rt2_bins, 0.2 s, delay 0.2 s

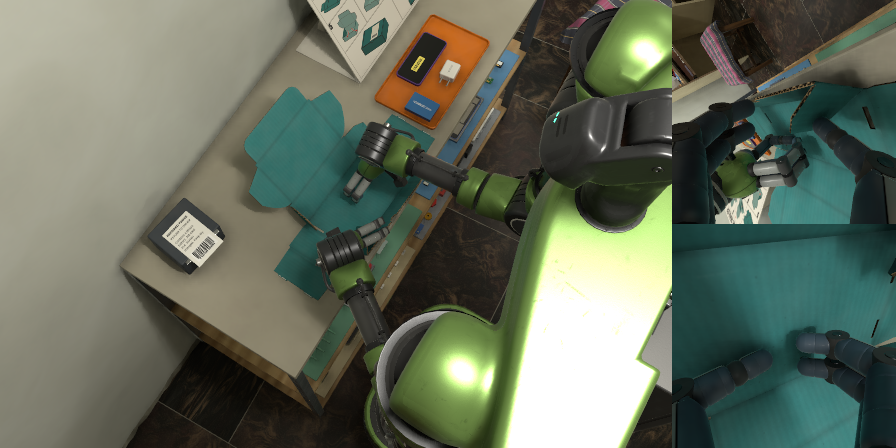R 456 -192 810, 18 38 -91, 3 92 39, 19, tips 0 -18 128, 12 18 131, -12 18 131. L 373 -96 868, -10 -72 -69, 60 51 -62, 53, tips 0 35 146, 12 -34 147, -12 -34 146. Base. Camera 83 360 2325, 23 -28 -93, -84 -54 -5

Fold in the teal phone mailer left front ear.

0 128 128 128 128 128 128 167 128 128 128 128 128 128 128 128 128 143 147 130 128 128 128 149 128 128 128 128 128 128 128 128 128 128 128 128
